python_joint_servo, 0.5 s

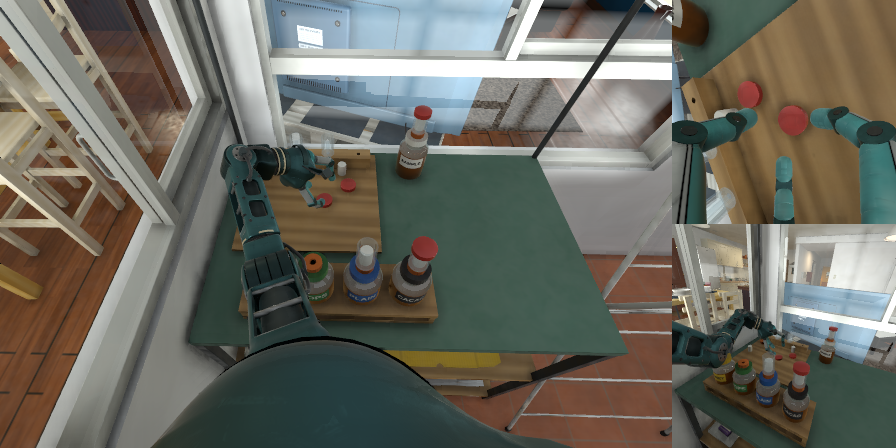R joints -13 43 58 -68 -85 -105, 655 -45 88, 18 -46 -87, -35 80 -49, 60, tips 0 -38 152, 33 19 152, -33 19 152. Torso joints 610. Base. Head -8 55. Camera 102 -10 714, 57 -8 -82, -14 -99 0
arm.servo_j([-0.225, 0.749, 1.015, -1.182, -1.478, -1.834])
arm.gripper.move(0.060)
arm.move_thumb(0.000, -0.038, 0.152)
arm.move_index(0.033, 0.019, 0.152)
arm.move_middle(-0.033, 0.019, 0.152)
torso.move(0.610)
base.move(0.000, 0.000, 0.000)
head.move(-0.140, 0.961)

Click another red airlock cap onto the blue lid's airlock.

arm.servo_j([-0.207, 0.756, 0.933, -1.177, -1.416, -1.764])
arm.move_index(0.032, 0.019, 0.152)
arm.move_middle(-0.032, 0.019, 0.152)
head.move(-0.137, 0.961)
